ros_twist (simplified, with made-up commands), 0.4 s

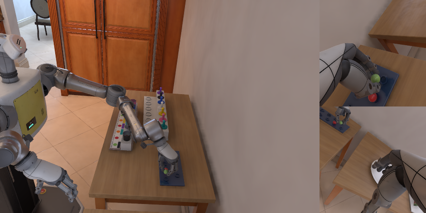R 406 -389 225, 0 0 -100, 100 0 0, 104, tips 9 -10 133, 25 112 135, 7 113 135, -11 113 131. L 796 -85 57, 0 0 -100, -89 46 0, 15, tips 15 -32 134, 25 -64 136, 7 -62 135, -11 -44 69. Base. Camera 728 -885 908, 0 86 -52, 99 6 10

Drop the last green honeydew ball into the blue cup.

right_twist: {linear: {x: 0.000, y: 0.001, z: 0.000}, angular: {x: 0.00, y: 0.00, z: 0.00}}
right_gripper: {position: 0.104}
right_thumb: {thumb_x: 0.000, thumb_y: 0.000, thumb_z: 0.000}
right_index: {index_x: 0.000, index_y: 0.000, index_z: 0.000}
right_middle: {middle_x: 0.000, middle_y: 0.000, middle_z: 0.000}
right_ring: {ring_x: 0.000, ring_y: 0.000, ring_z: 0.000}
left_twist: {linear: {x: -0.090, y: 0.181, z: 0.052}, angular: {x: 0.00, y: 0.00, z: 0.00}}
left_gripper: {position: 0.000}
left_thumb: {thumb_x: 0.001, thumb_y: -0.009, thumb_z: -0.003}
left_index: {index_x: 0.000, index_y: 0.006, index_z: -0.003}
left_middle: {middle_x: 0.000, middle_y: 0.004, middle_z: -0.003}
left_ring: {ring_x: 0.000, ring_y: 0.000, ring_z: -0.007}
cmd_vel: {linear: {x: 0.000, y: 0.000}, angular: {z: 0.000}}
